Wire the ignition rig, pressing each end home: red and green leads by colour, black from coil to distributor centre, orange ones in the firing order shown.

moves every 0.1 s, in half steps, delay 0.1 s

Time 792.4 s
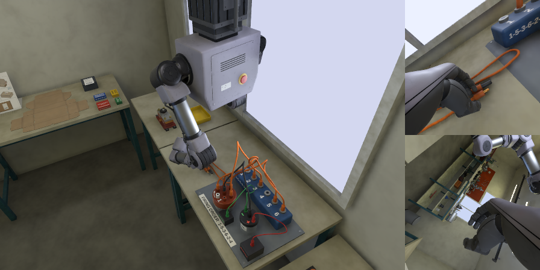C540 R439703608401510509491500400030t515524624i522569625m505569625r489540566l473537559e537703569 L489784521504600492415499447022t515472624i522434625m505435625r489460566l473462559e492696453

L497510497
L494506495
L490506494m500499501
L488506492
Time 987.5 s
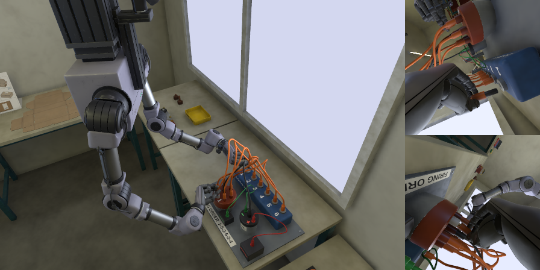C540 R505753454586507550450500587004t513536624i521557625m505553627r488543556l472540551e410706414 L546753498596524484516505599010t513467624i521443625m505443625r488457556l472460551e434706530

hold
R490532499
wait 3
R489532501
R486528501
hold
R483526501
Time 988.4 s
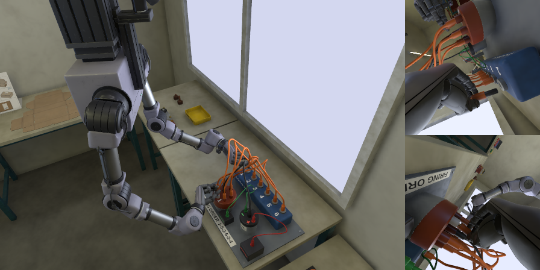C540 R505753454586507550450500587004t513536624i521557625m505553627r488543556l472540551e410706414 L546753498596524484516505599010t513467624i521443625m505443625r488457556l472460551e434706530

Ri498474487m500472482
R489518501
R489522501
R489524501
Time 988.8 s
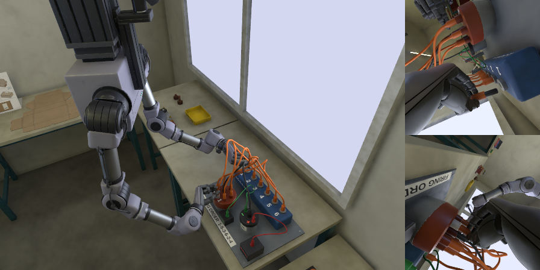C540 R504755454587508549450500587004t513535624i521556625m505552627r488543556l472540551e409706414 L546752498596524484516504599010t513467624i521443625m505443625r488457556l472460551e434706530

R490526499
hold
R489526501
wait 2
L496502502497500500500
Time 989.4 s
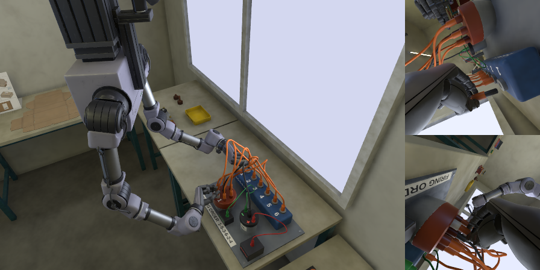C540 R504755454587507550450501587004t513535624i521556625m505552627r488543556l472540551e410706415 L546752498596524484516505599010t513467624i521443625m505443625r488457556l472460551e434706530

L494504500494500500500
L494506500490500502500
L494508500487500502500
L493510502489500501500
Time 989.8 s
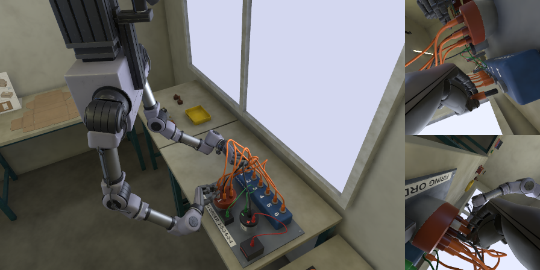C540 R504755454587507550450501587004t513535624i521556625m505552627r488543556l472540551e410706415 L546753498596523482516509598010t513467624i521443625m505443625r488457556l472460551e434706530

L494510500
L494512500497500500500
L497512500
L496512502
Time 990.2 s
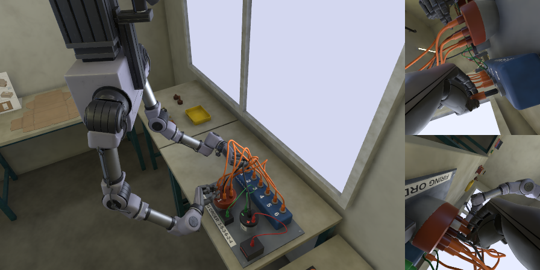C540 R504755454587507550450501587004t513535624i521556625m505552627r488543556l472540551e410706415 L545755498596522481516514598010t513467624i521443625m505443625r488457556l472460551e436706529

L499510502
L497512500
L497512500
L496512502
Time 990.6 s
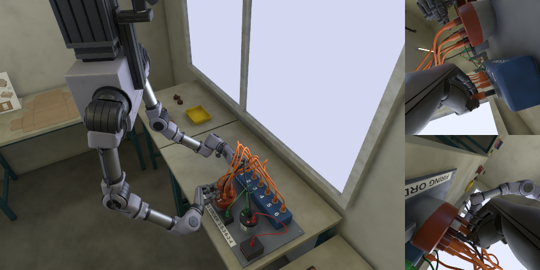C540 R504755454587507550450501587004t513535624i521556625m505552627r488543556l472540551e410706415 L545757498596522481516514598010t513467624i521443625m505443625r488457556l472460551e437705529

L497512503
L496512502
L496516502500500503500
L495518503
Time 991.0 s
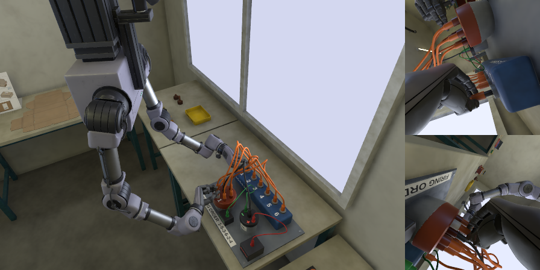C540 R504755454587507550450501587004t513535624i521556625m505552627r488543556l472540551e410706415 L546758497596522481516514598009t513467624i521443625m505443626r488457556l472460551e439705529

L495518503
L496512502
R496502502500500500500 L496502502500500500500
hold
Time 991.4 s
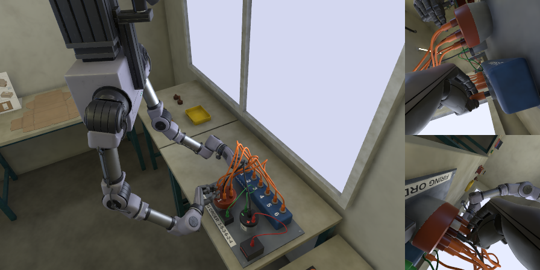C540 R504755454587507550450501587004t513535624i521555625m505552627r488543556l472540551e410706415 L546760497596522481516514598009t512467624i521443625m505443626r488457556l472460551e440705529

hold
Rt509549470
L499502502502500501500
hold
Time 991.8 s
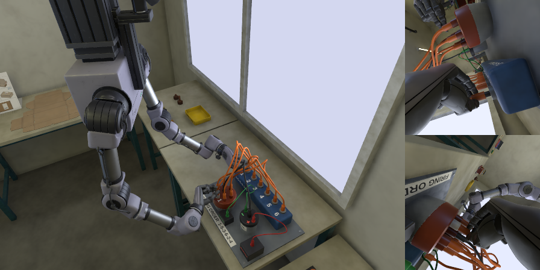C540 R504754454587507550450501587004t513535624i521555625m505552627r488543556l472540551e410706415 L545760498596522481516514598009t513467624i521443625m505443626r488457556l472460551e440705529

Lt505472489i499514495m500514493
L497506503t508459478i498521490m500520488
L497512503t509453472i498525487m500524485
L496518505t509453472
L496522505500498503500
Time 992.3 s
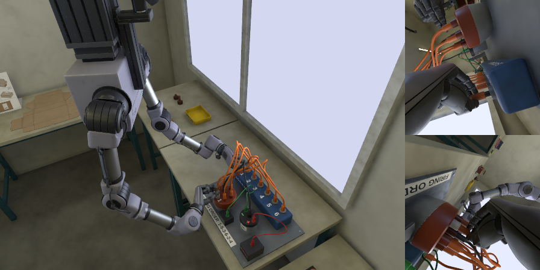C540 R504754454587507550450501587004t513535624i521555625m505552627r488543556l472540551e410706415 L545760498596522481516514598008t512466624i521443625m505443625r488457556l472460551e440705529

L495526506i498526487m500525485
L492528506
L492530506
L495522506
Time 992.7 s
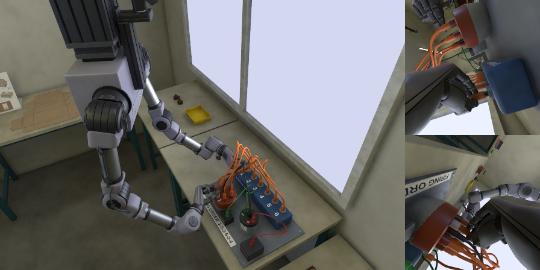C540 R504754454587507550450501587004t513535624i521555625m505552627r488543556l472540551e410706415 L546761498596521481516515598008t511465624i521442625m505442626r488457556l472460551e441704529

L495520506
L493522508
L493524508
hold
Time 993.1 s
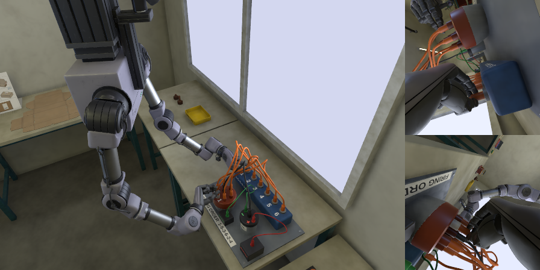C540 R504754454587507550450501587004t513535624i521555625m505552627r488543556l472540551e410706415 L545763498596521481516515597008t511465624i521442626m505442626r488457556l472460551e443704529

hold
R500502500t509548471m500474483 L495512503503500503500
R501502498t507539479i499482491m500480487r500499502l500500502 L498502499500500500500t508463481i498520491m500519489r500501502l500501502
Rt504516493i500497497m500498495r500499505l500499504 L500500500t505486495i500504497m500504496r500502506l500501504
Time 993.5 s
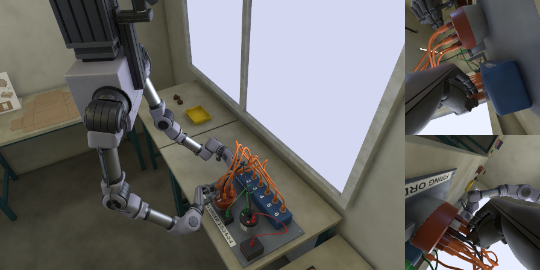C540 R504754454587507550450501587004t513535624i521555625m505552627r488543556l472540551e410706415 L545763498596521481516516597008t511465624i521442626m505442626r488457556l472460551e444704529

Rt502495500i501509500m500513500r500496507l500499504 Lt503505500i501492499m500492499r500502506l501502507
R493500496t502491500i501511500m500514499r500498507l501498506 L492500501t503509501i501490500m500490500r500501506l501502506
R482498493t502490501i501510501m500514500r500499505l500499505 L480498502t503510500i501491500m500491500r500501505l500501504
R469494484i500505500m500505499 L466496505t501506500i500496500m500496500
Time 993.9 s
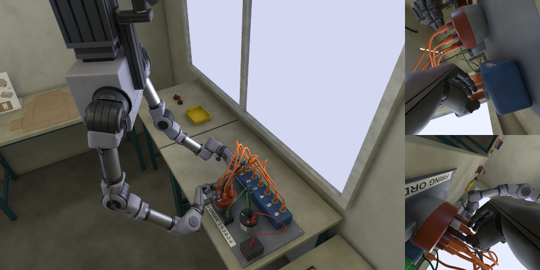C540 R504754454587507550450501587021t515529624i522565625m505565625r489540564l473538557e410706414 L545763498596521481516516597023t515471624i522434625m505434625r489459564l473462558e443704529

R463490479t500498500i500501500 L458490509t500502500l500500501
R451484474t500501500i500499500m500498500r500500501 L448484511t499500500i500501500m500501500
R442474469499500502500t500501500 L443476511
R438454465 L437456512t500499500
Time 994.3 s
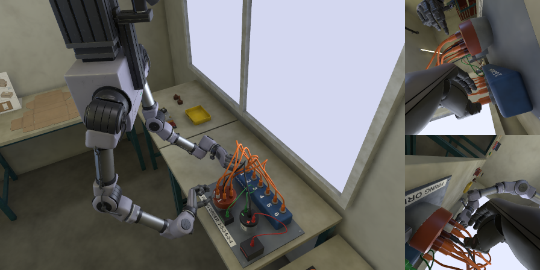C540 R496752449586508550450501587026t515526624i522567625m505567625r489540566l473538559e402704411 L535760500596521481516515597028t515475624i522432625m505432625r489460566l473462559e432706530

R439436464 L433438511
R444428467501500498500 L436428511
R453432472503500497500 L444430513
R461438477 L453436512
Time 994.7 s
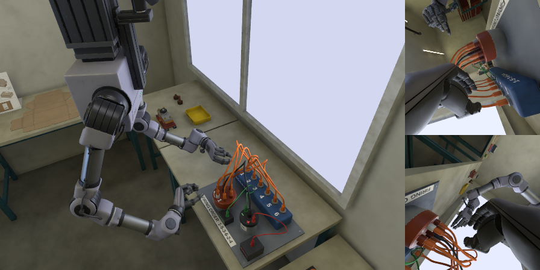C540 R485741443586509550450501587025t515527624i522567625m505567625r489540566l473538559e387697402 L524750502596522481516515598027t515474624i522432625m505432625r489460566l473462559e412706532

R467450483 L461448509
R475462486 L471460506
R482474490 L479472506
R491484495 L489484504
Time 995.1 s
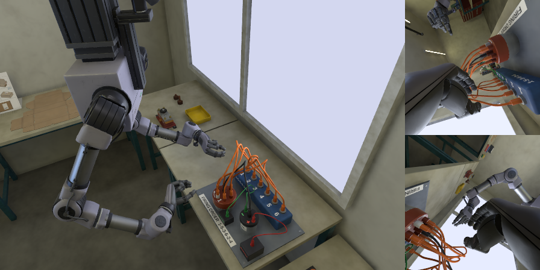C540 R477729439586507550450501587025t515527624i522567625m505567625r489540566l473538559e378690395 L515738504596521481516515597027t515474624i522432625m505432625r489460566l473462559e400704535

hold
hold
hold
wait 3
R500502500
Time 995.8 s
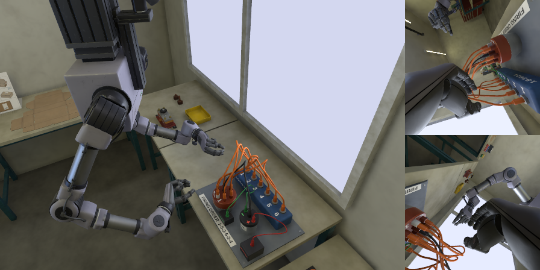C540 R476728438587507550450501587025t515527624i522567625m505567625r489540566l473538559e377689393 L514737504596521481516516597027t515474624i522432625m505432625r489460566l473462559e398703536

hold
hold
hold
hold
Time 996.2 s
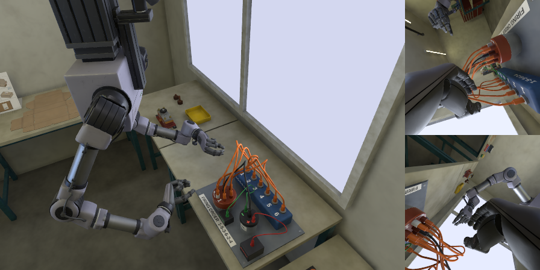C540 R476728438587507550450501587025t515527624i522567625m505567625r489540566l473538559e377689393 L514737504596521481516516597027t515474624i522432625m505432625r489460566l473462559e398703536

hold
hold
hold
hold
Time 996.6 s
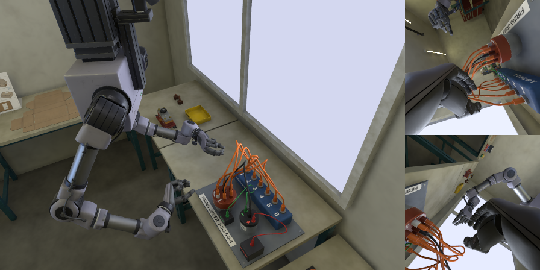C540 R476728438587507550450501587025t515527624i522567625m505567625r489540566l473538559e377689393 L514737504596521481516516597027t515474624i522432625m505432625r489460566l473462559e398703536

done
